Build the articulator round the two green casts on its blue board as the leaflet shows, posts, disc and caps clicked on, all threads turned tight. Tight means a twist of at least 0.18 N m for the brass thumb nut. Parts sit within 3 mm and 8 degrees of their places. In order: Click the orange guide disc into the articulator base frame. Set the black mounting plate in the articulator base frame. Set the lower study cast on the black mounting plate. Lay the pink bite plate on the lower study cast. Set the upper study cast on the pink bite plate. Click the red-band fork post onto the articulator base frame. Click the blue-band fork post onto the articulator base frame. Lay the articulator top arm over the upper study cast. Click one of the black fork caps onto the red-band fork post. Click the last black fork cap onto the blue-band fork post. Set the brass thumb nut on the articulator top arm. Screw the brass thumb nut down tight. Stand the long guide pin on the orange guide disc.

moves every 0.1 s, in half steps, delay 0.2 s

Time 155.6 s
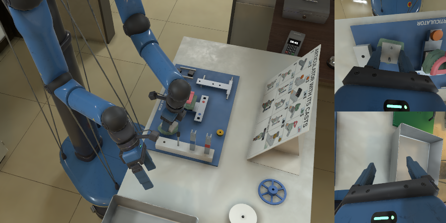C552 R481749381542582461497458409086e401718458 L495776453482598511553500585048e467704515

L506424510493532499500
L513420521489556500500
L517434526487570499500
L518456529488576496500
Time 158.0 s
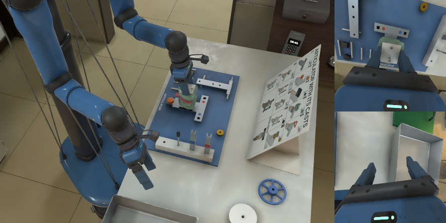C552 R481749381542582461497458409086e401718458 L515756482520598494471500404048e453717545

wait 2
L499500503
L499504503
L500508500
L500508500
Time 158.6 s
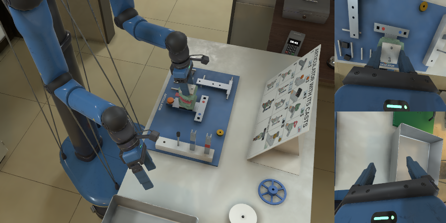C552 R481749381541582461497458409086e401718458 L515756482519598494471500404048e453717545

hold
hold
hold
L500500500500500500515
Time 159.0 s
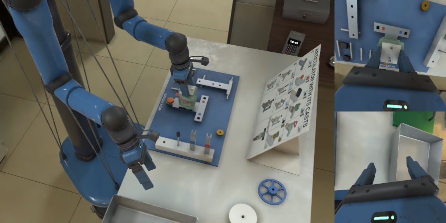C552 R481749381542582461497458409086e401718458 L515758482519598494471500404048e453717545

hold
hold
L498498501
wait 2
L500500500
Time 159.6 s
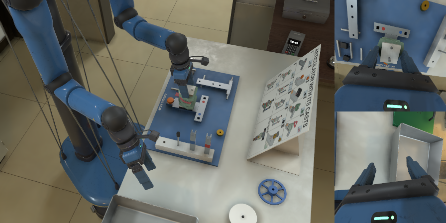C552 R481749381542582461497458409086e401718458 L515758482519598494471500404063e453717545

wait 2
L501474493499500498500
L505450481499500498494
L518456448498500494500
L529474415498500490489
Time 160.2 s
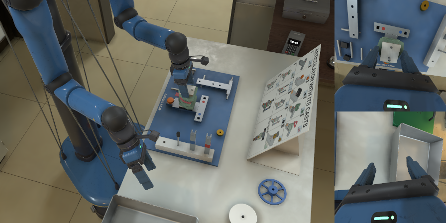C552 R481749381542582461497458409086e401718458 L515754481520598494471500404063e454716543

L533482399497500488500
L533484394496500489484
L534484396496502489500
L533482399496502489496
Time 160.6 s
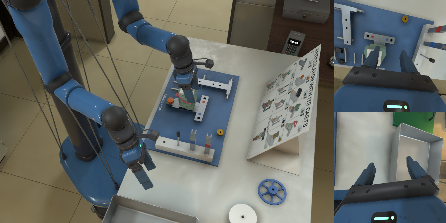C552 R482749381541582461497458409086e401718458 L522748459528596492472500404047e462711528

L533482399496500489500
L533482399495500487495
L534482401495500487500
L529486406496500489500
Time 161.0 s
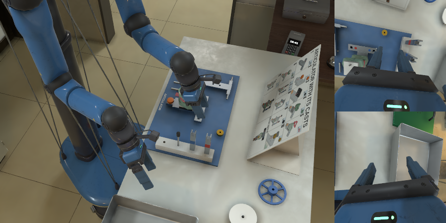C552 R481749381541582460497458409086e401718458 L529744439535593490471500404038e469701511

L522500431497500493500
L512514461498502494500
L505514485
L502504499
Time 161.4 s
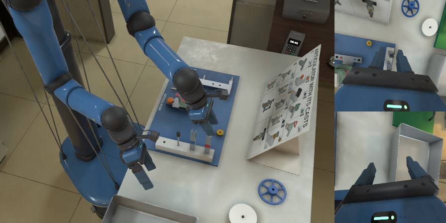C552 R481749381541582461497458409086e401718458 L535744420542590488471500404038e473690499

hold
hold
hold
hold
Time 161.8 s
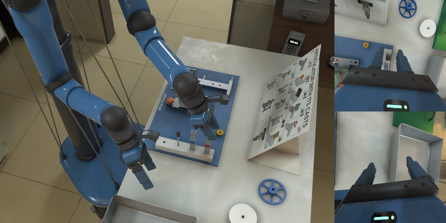C552 R481749381542582461497458409086e401718458 L535744420542590487470500404038e473690499

hold
hold
hold
hold
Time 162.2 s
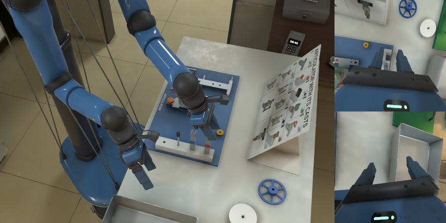C552 R481749381542582461497458409086e401718458 L535745420542590487470500404038e473690499

L503520501
L504542500501500502500
L504550499
L502548499
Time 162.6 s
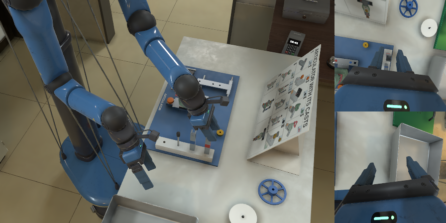C552 R481749381542582461497458409086e401718458 L536751420542590487470500404038e474689498

L498542501
L498532501
L498518501
hold
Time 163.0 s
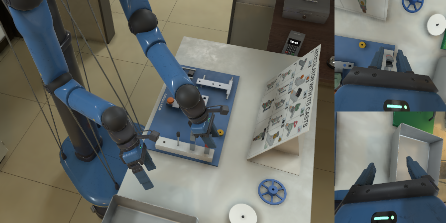C552 R481749381541582461497458409086e401718458 L536759420541590487470500404038e475687496

hold
L500500500500500500470
L500500500
hold
hold
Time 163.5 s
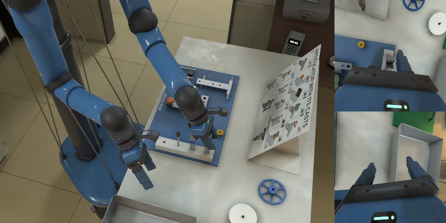C552 R481749381542582461497458409086e401718458 L536760420542590487471500404038e475686496

hold
hold
hold
hold
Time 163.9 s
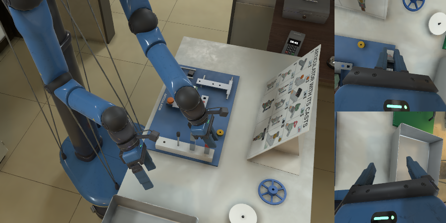C552 R481749381542582461497458409086e401718458 L536759420542590487470500404020e475686496

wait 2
L500476504
L500456515
L502466549
L503484583
L502498598
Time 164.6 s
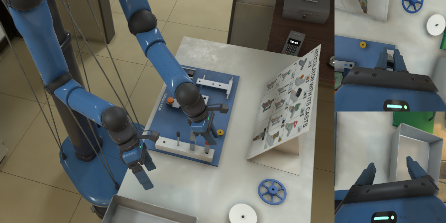C552 R481749381542582461497458409086e401718458 L536753425541590487470500405020e473693503

L503504600
L506508601
L504508597
L504508595
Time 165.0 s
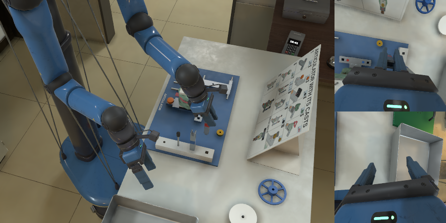C552 R482749381542582461497458409086e401718458 L537753447542590487470500405020e467707521

L504508597
L503508600
L502506598500498500500
L505508593
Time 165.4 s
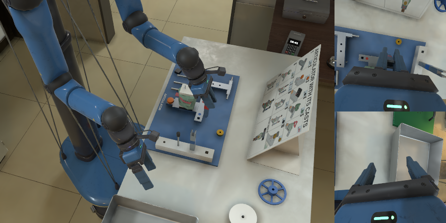C552 R481749381542582461497458409086e401718458 L537755469541590487470500405020e461714536

L503510583
L501512562
L500514539
L500508517
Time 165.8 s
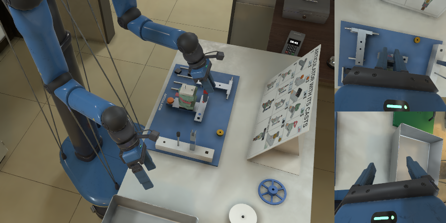C552 R481749381542582461497458409086e401718458 L538757486542590487471499404020e455717547

hold
L500500500
L500500500
hold
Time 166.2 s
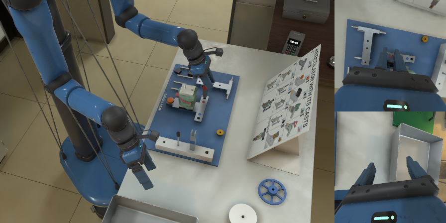C552 R481749381541582461497458409086e401718458 L538759489542590487471500404020e454717548

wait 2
L500500500
L500502500502502499500
L500506500
L499508498
L500510500
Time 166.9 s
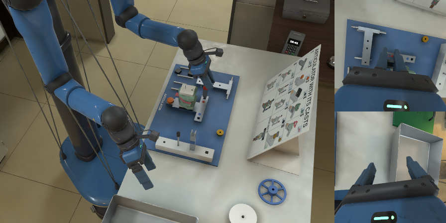C552 R481749381542582461497458409086e401718458 L538760489542590488470501405020e454717548

L498512501
L498512501
L500506500
hold
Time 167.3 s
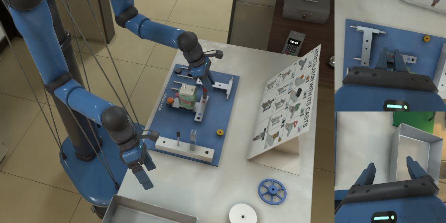C552 R481749381542582461497458409086e401718458 L538762489542590488470501405020e453717548

hold
L500508500
L500518500
L498522501
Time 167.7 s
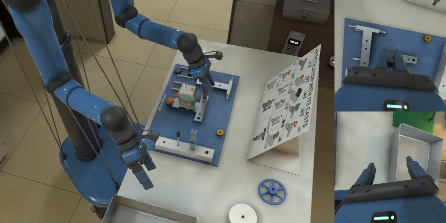C552 R481749381542582461497458409086e401718458 L538763489542590488470501405020e453717548

L498526501
L500526500
hold
hold
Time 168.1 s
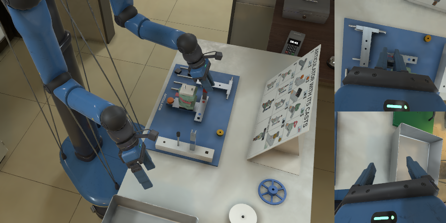C552 R481748381542582460497458409086e401718458 L538763489542590487470500405020e454717548

L500514500
L500504500501500502514
L500500500
L500500500500500500500
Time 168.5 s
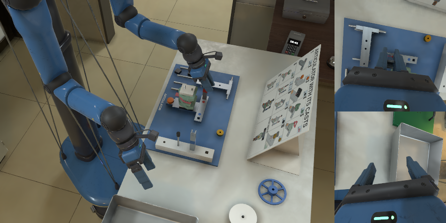C552 R481749381541582461497458409086e401718458 L538763489542590487470500405020e453717548

hold
hold
hold
hold
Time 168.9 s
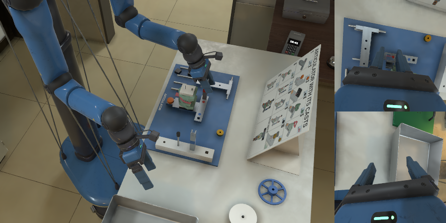C552 R481749381542582461497458409086e401718458 L538763489542590487470500405034e453717548

hold
L500470500
L498438501
L499414498
L498400494
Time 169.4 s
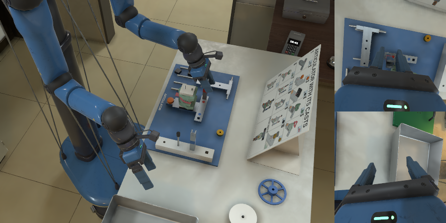C552 R482749381541582461497458409086e401718458 L538756489542590487470500405034e454717548

L496398484
L494410470499500498500
L486454439
L476496408499500496500
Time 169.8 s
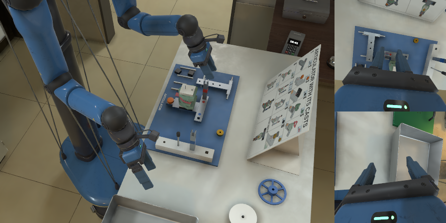C552 R481749381542582461497458409086e401718458 L538737487542590487470500405034e459716543

L474514396498500494500
L475516394498500494500
L476514396498500494500
L474514396
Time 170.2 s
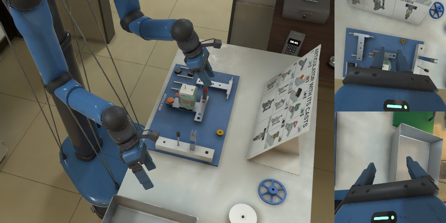C552 R481749381541582461497458409086e401718458 L533736467545588486470500405034e461713532

L474514396499502496500
L474514396498502494503
L474516398496500495500
L477516406496500495500
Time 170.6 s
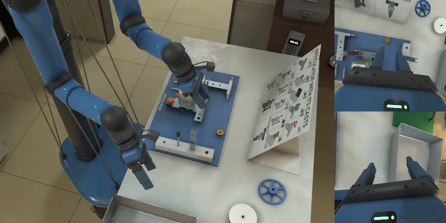C552 R482749381541582460497458409086e401718458 L526739440549586485470501405034e462707518

L483518431
L491520461
L496514484
hold
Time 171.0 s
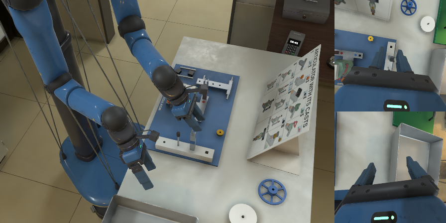C552 R481749381542582461497458409086e401718458 L522744425551585484470500405037e463701508

hold
L501500502
hold
hold
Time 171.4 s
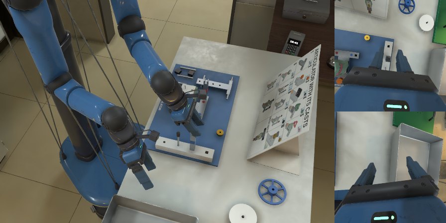C552 R481749381541582461497458409086e401718458 L522744424550585484470500405037e463701508

L502522499
L502544499
L501550502
L501546502
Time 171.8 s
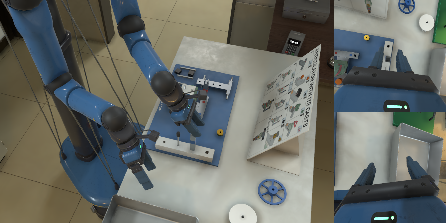C552 R481749381542582461497458409086e401718458 L522748424550585484470500405037e463701508

L500542500
L499534498
L500518500
hold
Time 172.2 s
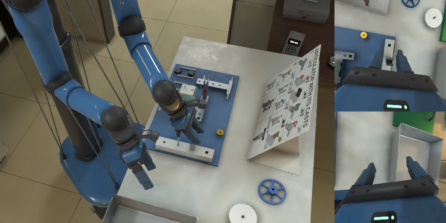C552 R481749381542582461497458409086e401718458 L523759424550585484470500405037e463700507

hold
L498500501500500500471
hold
hold
L500498500
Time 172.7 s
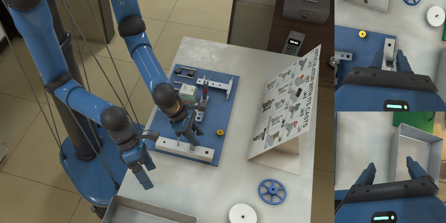C552 R481749381542582461497458409086e401718458 L523759424550585484470500405037e463700507

hold
hold
hold
hold
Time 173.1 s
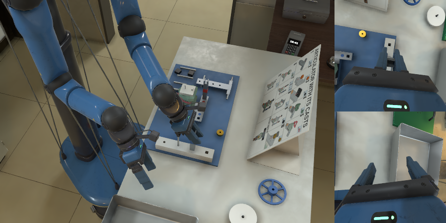C552 R481749381542582461497458409086e401718458 L523759424550585484470500405020e463700507

L500474506
L503452518
L511462554
L518484588
L522504603
